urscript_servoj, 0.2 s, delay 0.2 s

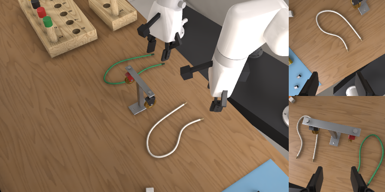R joints 36 -29 6 141 -10 48 44, 379 -78 173, 36 9 -93, 6 -100 -7, 53. L joints 46 -24 -19 127 -6 72 -15, 410 174 200, 6 -7 -100, -71 -70 1, 69. Camera 909 467 916, -40 -47 -79, -74 68 -3
servoj([0.6279, -0.4989, 0.1059, 2.4649, -0.1670, 0.8372, 0.7704]) # right
rq_move(102) # right
servoj([0.8051, -0.4219, -0.3382, 2.2085, -0.1086, 1.2481, -0.2701]) # left
rq_move(57) # left

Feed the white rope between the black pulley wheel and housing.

servoj([0.4462, -0.6047, 0.3116, 2.6940, -0.3475, 0.4887, 1.1905]) # right
rq_move(151) # right
servoj([0.9168, -0.3202, -0.3801, 2.1652, -0.0949, 1.1866, -0.7254]) # left
rq_move(83) # left
